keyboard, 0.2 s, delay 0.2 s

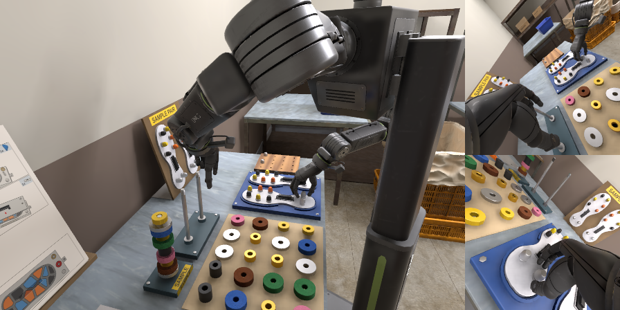R 233 529 853, -1 100 1, -100 -1 3, 28, tips 12 19 104, 20 60 105, 5 61 105, -8 34 51, -18 33 48. L -62 334 630, 0 100 0, -14 0 -99, 38, tips 13 -5 104, 12 -73 105, 5 -36 63, -9 -33 55, -18 -33 50. Base. Camera 572, -1 40 92, 100 3 0

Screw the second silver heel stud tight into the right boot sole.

R> q21 x2 L> x1
